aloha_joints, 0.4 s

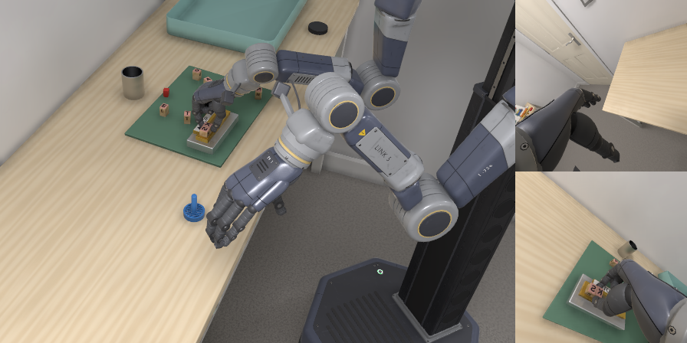R joints 61 6 -50 100 -20 -75 41, 445 -365 58, 1 -2 -100, 63 -78 2, 6, tips 15 32 124, 16 62 126, 6 45 63, -10 43 56, -22 42 51. L joints -7 46 -6 90 -3 -100 11, 583 120 271, 0 0 -100, -100 0 0, 96, tips 15 12 123, 21 -106 124, 4 -106 125, -13 -107 122, -28 -104 102. Torso joints 650. Base. Camera 900 698 985, -36 -64 -68, -90 44 7
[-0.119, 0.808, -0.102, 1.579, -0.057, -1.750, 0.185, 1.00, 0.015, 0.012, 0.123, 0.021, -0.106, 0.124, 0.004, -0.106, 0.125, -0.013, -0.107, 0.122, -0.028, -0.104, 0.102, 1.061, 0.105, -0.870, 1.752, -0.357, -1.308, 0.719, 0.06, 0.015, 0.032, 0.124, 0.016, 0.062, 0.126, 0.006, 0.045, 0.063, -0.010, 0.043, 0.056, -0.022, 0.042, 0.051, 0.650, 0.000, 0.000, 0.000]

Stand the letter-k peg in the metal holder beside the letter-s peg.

[-0.119, 0.808, -0.102, 1.578, -0.057, -1.750, 0.185, 1.00, 0.015, 0.012, 0.123, 0.021, -0.106, 0.124, 0.004, -0.106, 0.125, -0.013, -0.107, 0.122, -0.028, -0.104, 0.102, 1.062, 0.100, -0.869, 1.746, -0.360, -1.300, 0.720, 0.00, 0.016, 0.039, 0.122, 0.016, 0.055, 0.124, 0.006, 0.044, 0.063, -0.010, 0.043, 0.056, -0.022, 0.042, 0.051, 0.650, 0.000, 0.000, 0.000]
